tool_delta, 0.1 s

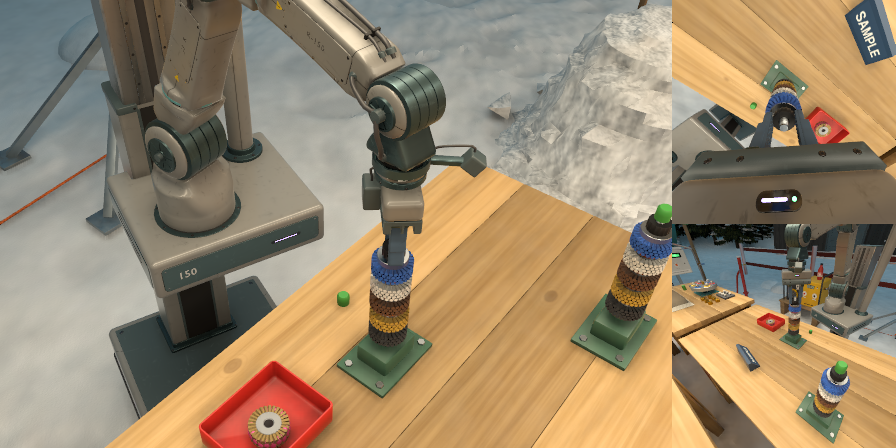R 80 632 665, 1 100 1, 3 1 -100, 30. Camera 869, 0 67 75, 100 0 0

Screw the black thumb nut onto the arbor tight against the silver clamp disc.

R500500500500500499514
